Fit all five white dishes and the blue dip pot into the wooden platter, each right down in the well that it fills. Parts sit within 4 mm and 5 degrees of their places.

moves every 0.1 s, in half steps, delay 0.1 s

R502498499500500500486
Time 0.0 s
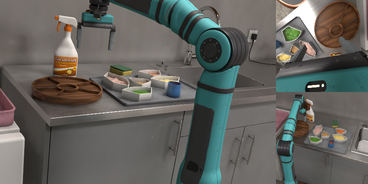C518 R470580605500600500404500471110

R509498504503498501500
R520498512505496502500
R544498529512494505500
R570500549520490508500
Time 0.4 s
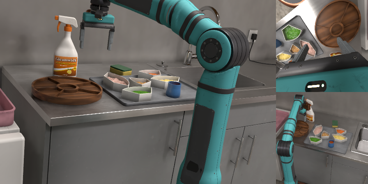C518 R472580607499600502405500469096

R597510572528486510500
R615526585536482513500
R626554593540478516500
R630578595540478518500
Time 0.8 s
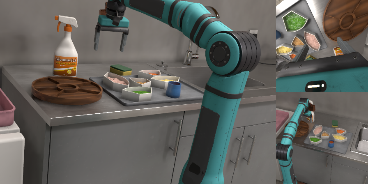C518 R486583618493599515407499462096

R632598596540478518500
R631610597539478518500
R629612594539480518500
R622604588536482518500
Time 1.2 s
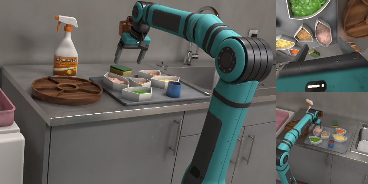C518 R506598633480592533413499450096

R603584573531486516500
R577562555524490512500
R550538533515494508500
hold
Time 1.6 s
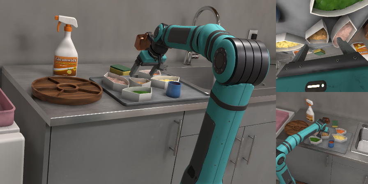C518 R521611644469584544418499443096

hold
hold
hold
R502498499
hold
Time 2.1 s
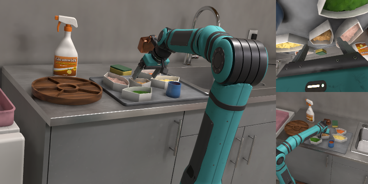C518 R523613646468583546418500443096

hold
R501496497
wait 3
R499500498
R496512502
R493526508502498499500
R488536513
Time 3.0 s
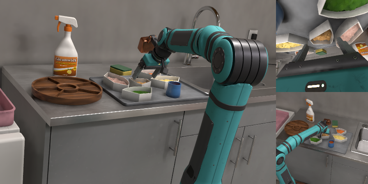C518 R523614646468583546418500443096

R488540515
R490534512
R494526510
R496516505
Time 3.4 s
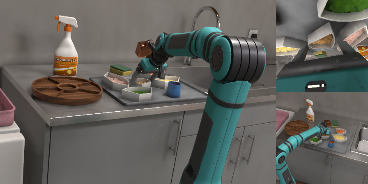C518 R521620648468583546418500442096

hold
hold
hold
hold
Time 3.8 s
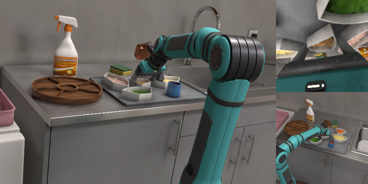C518 R520622649468583546419500442096

R502498499500500500477
hold
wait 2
R501488497
R501474497
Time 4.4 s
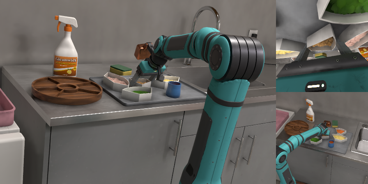C518 R521622649468583546419500442084

R491446491
R477416482499498503500
R451402462501494502500
R420410440501492502500
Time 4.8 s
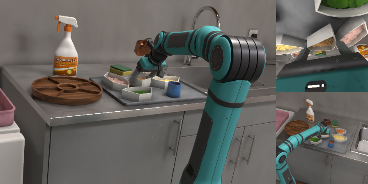C518 R519615648467583546419500442084

R388434418500488500500
R369462403500486500500
R359480395498484501500
R352492391499484503500
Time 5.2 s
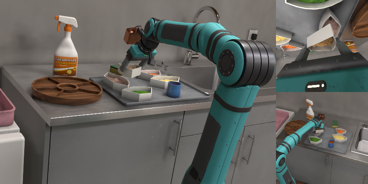C518 R505604638465583544422501438084

R350496388499484503500
R350498388499482503500
R350498388499482503500
R349498389498482501500
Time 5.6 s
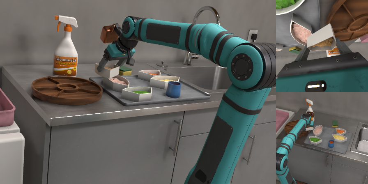C518 R481603621462583541427501432084

R348498387498484501500
R348498387499484503500
R354500390499484503500
R361504396499484503500
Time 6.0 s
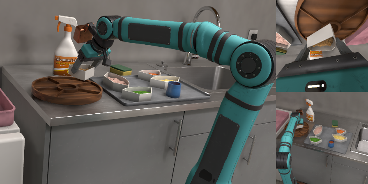C518 R455603602458583537434500425084

R383508412498486501500
R412516433500488500500
R443518455
R471512474
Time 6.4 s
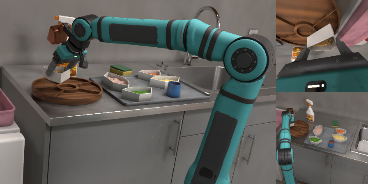C518 R438604590456583535439501421084

hold
hold
hold
hold
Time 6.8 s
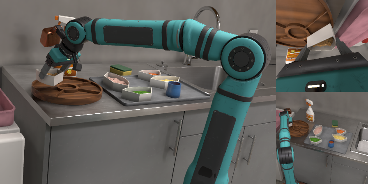C518 R434606587455583534440500420084

R502510499498498501500
R502522499
R502532499
R502536499500498500500
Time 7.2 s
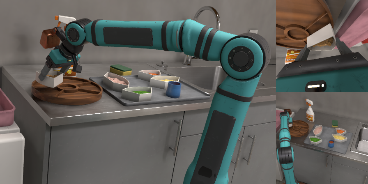C518 R434609587455583533441500419084

R502534499
R502530499
R504526498
R504522498
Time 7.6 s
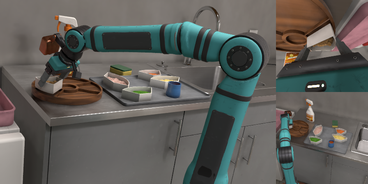C518 R434614587455583533441500419084

R504518498
R502514499
R502510499
hold
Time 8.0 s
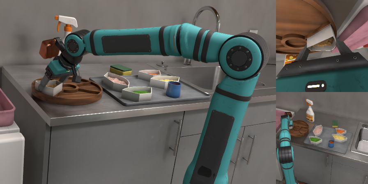C518 R434617587455583533441500419084

hold
hold
R502500499500500500520
hold
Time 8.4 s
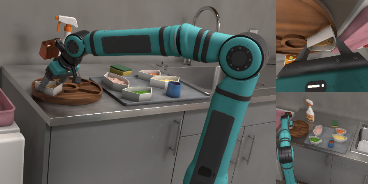C518 R434618587454583533442500419084

hold
hold
R501488497
R501474497
R505456502
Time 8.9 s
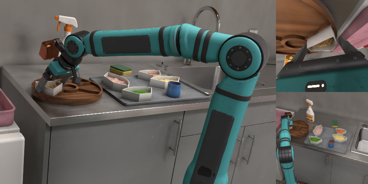C518 R434617587455583533442500419104

R516442510500502500500
R537444528500506500500
R562460551500512500500
R587478574500516500500
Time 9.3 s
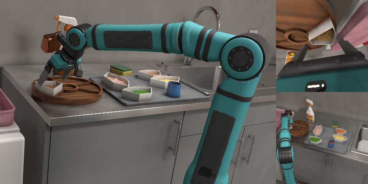C518 R437610589455583534440500420104

R608492593500520500500
R622496602500522500500
R630498609500524500500
R631498611500526500500
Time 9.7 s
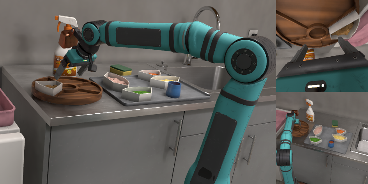C518 R453608603458583537432499426104

R632498612502526499500
R632498612502526499500
R633498611501526497500
R630504609501524497500
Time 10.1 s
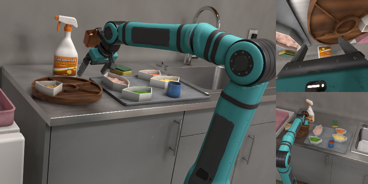C518 R471608619463583542424499435104

R623512604501522497500
R604522588502520499500
R579528567502516499500
R553526542
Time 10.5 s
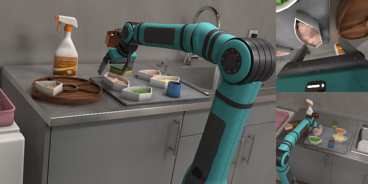C518 R491610637469583546416499445104

hold
hold
hold
hold
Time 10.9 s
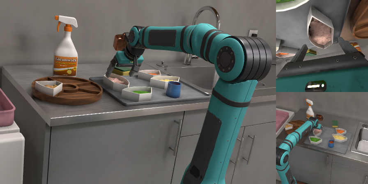C518 R496613641471583547415500448104

hold
R497510504499502498500
R494522510
R491534513
R490538516
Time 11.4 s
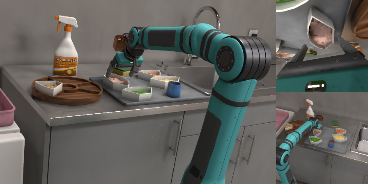C518 R496616642472583547414500449104

R491534513
R494526510
R497516504
hold
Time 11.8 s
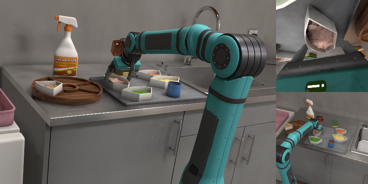C518 R494621644472583547414500449104

hold
hold
R500498500
hold
R500498500500500500469
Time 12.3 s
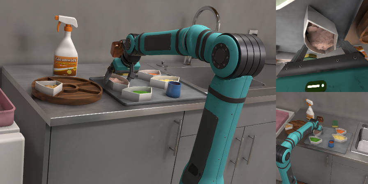C518 R494622644472583547414500449104

hold
hold
hold
R501494497
R501482497
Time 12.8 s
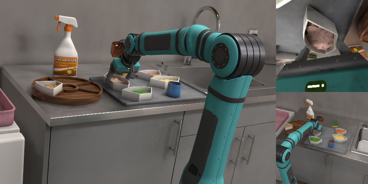C518 R494622645472583547414500449084

R500464496501502502500
R494434483501512502500
R483414466500524500500
R469418444500542500500
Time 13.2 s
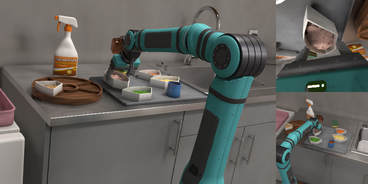C518 R493614643474583549412500453084

R457438425500556500500
R451462413500568500500
R445478402502574499500
R442488395502580499500
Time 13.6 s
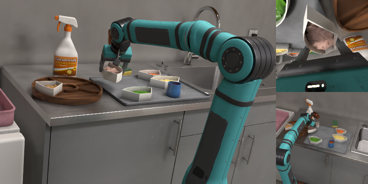C518 R486607630492584554401500485084

R436494384500586500500
R431496374500594500500
R426496365500598500500
R424498361500600500500
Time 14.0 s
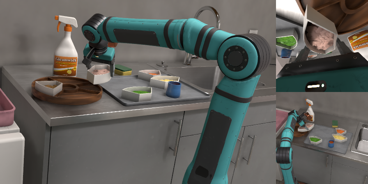C518 R477606614514584553404500526084

R428498364500596500500
R433498373499588498500
R448498399497570499500
R462498425497550499500
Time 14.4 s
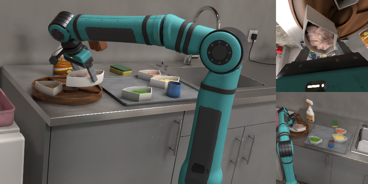C518 R464606592540583539432499573084

R480498456497530499500
hold
hold
hold
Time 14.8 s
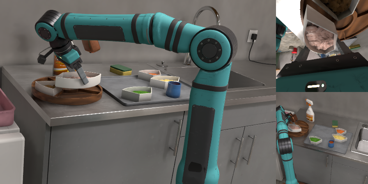C518 R461606587545583533442499581084

hold
hold
R504508498
R505518497497502499500
R507528496
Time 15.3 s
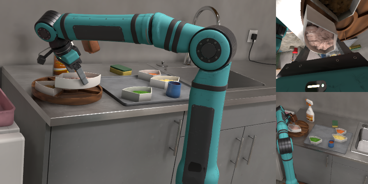C518 R461607586545583532442500581084

R505530497
R504530500
R504528500
R502526499
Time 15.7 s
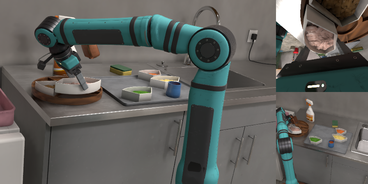C518 R462613586546584531443501582084

R502520499
R502516499
R502514499
R504512498
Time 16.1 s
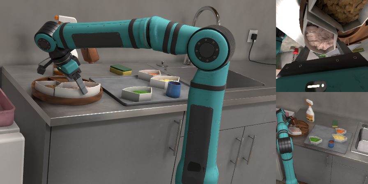C518 R462616586546584531443501582084

R504510498
hold
hold
R502500499
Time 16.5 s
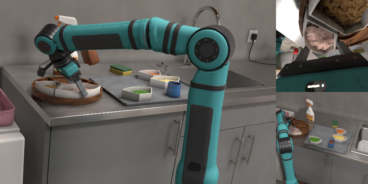C518 R462618586546583531443501582084

hold
hold
R502496499500500500500
hold
hold
hold
R504498498500500500520
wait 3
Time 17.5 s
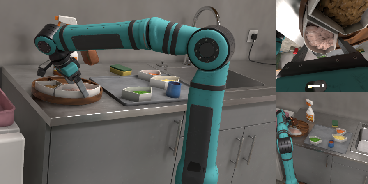C518 R462618586546583531443501582104

R502492499
R502480499
R505464502
R516448505
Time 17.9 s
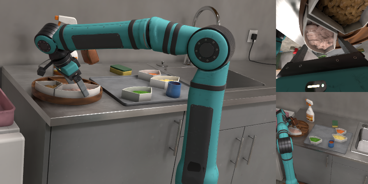C518 R462616586546583531443501582104

R540444516
R575456532
R610474547501502502500
R639488561
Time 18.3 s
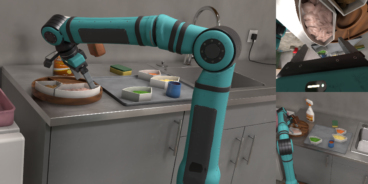C518 R469609590546583531443501582104

R657494570502502499500
R668496574502502499500
R668502574
R662512570502502499500
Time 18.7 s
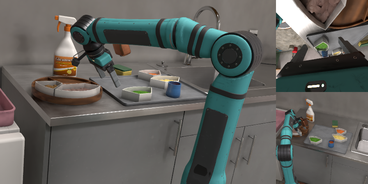C518 R493608601545584530444500583104

R642520562
R610526547
R575526532
hold
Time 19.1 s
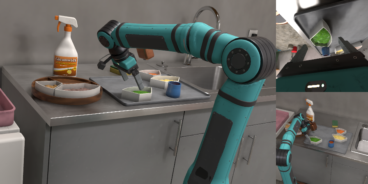C518 R515612611546584530445500583104

R519508506
hold
hold
hold
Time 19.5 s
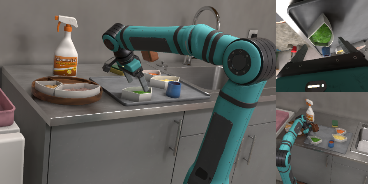C518 R517613612546583531444500583104

R506512504502500499500
R510524506
R514536511
R516538510
R515534508
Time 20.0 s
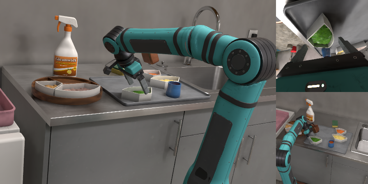C518 R518616613546583531444500583104

R512526505
R508516503
hold
hold
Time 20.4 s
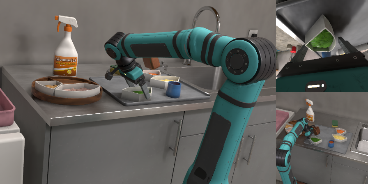C518 R520622614546583531445500583104

hold
hold
R501498497500500500469
hold
hold
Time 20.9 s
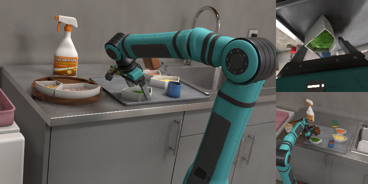C518 R521622614546583531444500583099

hold
R502490499
R502476499
R492448497500498500500
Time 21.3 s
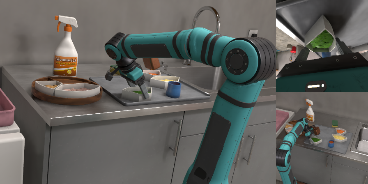C518 R521621614546583531444500583084

R473416496500492500500
R438402493500484500500
R399408491500472500500
R362434490500464500500
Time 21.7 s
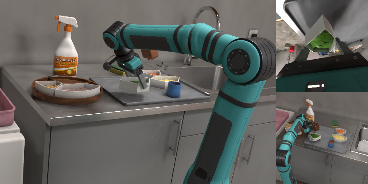C518 R513608614544583534439500579084

R336462487500456500500
R322482486501452502500
R315492485501450502500
R314496483501450502500
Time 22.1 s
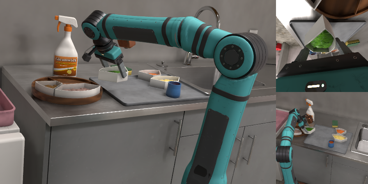C518 R486603612535583544421500562084

R311498482501450502500
R311500482501448502500
R310500480499448503500
R316500482498450501500
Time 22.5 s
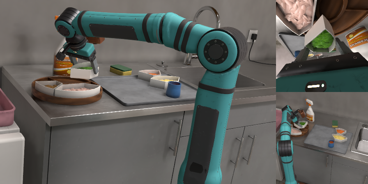C518 R457603610522583552408500538084

R325502482498454501500
R351508486501460502500
R388516488501468502500
R430516491
